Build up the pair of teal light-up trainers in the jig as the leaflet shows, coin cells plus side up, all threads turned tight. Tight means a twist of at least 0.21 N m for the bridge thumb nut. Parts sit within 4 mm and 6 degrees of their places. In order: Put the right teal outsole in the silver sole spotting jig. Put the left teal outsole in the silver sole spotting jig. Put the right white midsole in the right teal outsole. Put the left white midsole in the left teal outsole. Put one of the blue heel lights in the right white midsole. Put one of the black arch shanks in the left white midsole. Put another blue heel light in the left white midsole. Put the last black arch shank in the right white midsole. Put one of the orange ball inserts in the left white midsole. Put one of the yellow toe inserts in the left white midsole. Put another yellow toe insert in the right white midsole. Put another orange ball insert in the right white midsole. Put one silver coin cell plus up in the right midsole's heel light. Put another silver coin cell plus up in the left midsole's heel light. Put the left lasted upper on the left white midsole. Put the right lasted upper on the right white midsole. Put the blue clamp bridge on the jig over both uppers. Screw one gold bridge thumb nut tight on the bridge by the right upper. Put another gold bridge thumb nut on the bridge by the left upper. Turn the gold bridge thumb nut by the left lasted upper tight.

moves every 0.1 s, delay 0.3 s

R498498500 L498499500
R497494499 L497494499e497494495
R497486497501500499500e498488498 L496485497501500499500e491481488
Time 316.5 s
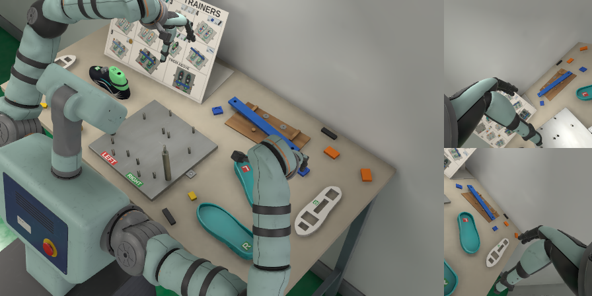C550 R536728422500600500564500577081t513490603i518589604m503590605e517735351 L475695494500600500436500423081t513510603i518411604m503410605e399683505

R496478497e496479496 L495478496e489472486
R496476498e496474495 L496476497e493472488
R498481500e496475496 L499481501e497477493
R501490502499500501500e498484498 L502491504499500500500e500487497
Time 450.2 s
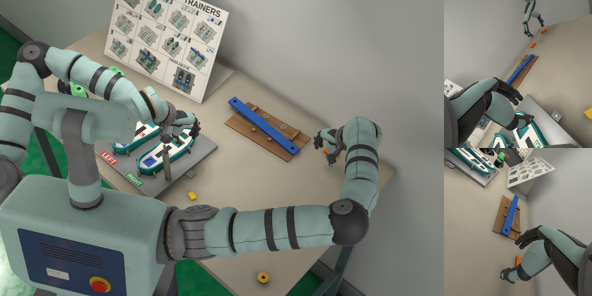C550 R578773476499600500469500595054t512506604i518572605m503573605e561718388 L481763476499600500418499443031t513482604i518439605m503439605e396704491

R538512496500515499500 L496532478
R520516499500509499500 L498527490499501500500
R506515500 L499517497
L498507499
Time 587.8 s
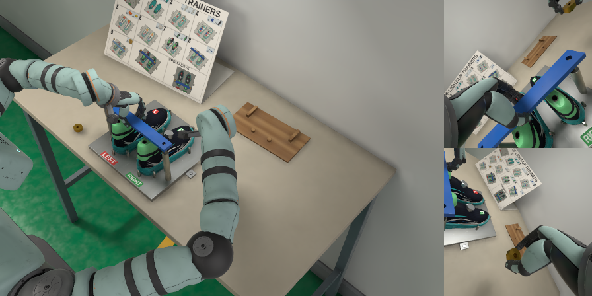C550 R500749466500600500524500597011t513522604i513555605m505538553e493716370 L442755491500600500430500428025t513479604i518442605m504442605e361730508

L499503499
L499503499
L499503499
L498503499
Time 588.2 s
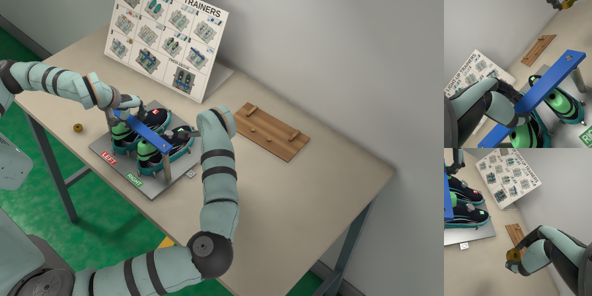C550 R501749466500600500524500597011t513522604i513555605m505538553e493716370 L442758491500600500430500428025t513479604i518442605m504442605e361732508

L498503499
L499503499
L499502499
hold
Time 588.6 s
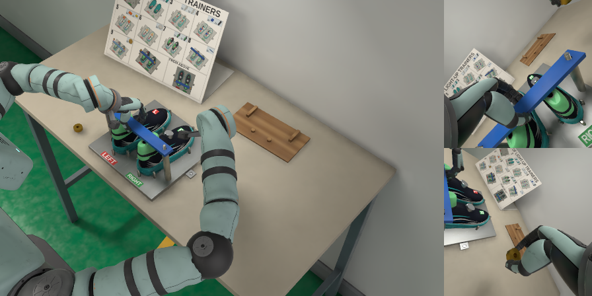C550 R501749466500600500524500597011t513522604i513555605m505538553e493716370 L442760491500600500430500428025t513479604i518442605m504442605e361734508

hold
Lt501486496i500509498m500505499
Lt500497500i500502500m500501500
Lt500501500i500499500m500499500
Lt500501500i500499500m500499500
Lt500502500i500498500m500498500
L499498499t500502500i500498500m500497500
L499491499t500507500i500494500m500494500
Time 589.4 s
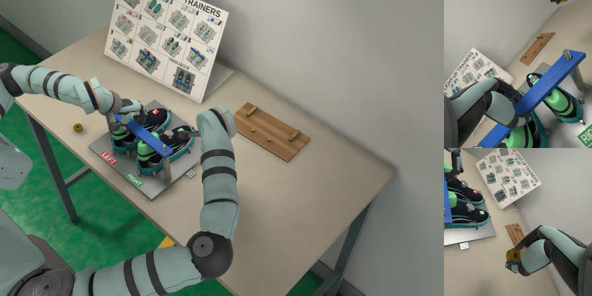C550 R501749466500600500524500597011t513522604i513555605m505538553e493716370 L442761491500600500430500428029t513481605i518440605m504440605e361734508

L499483500t500505500i500495500
L499476500i500497500m500497500
L499471499e505487497
L499475499
L499483499
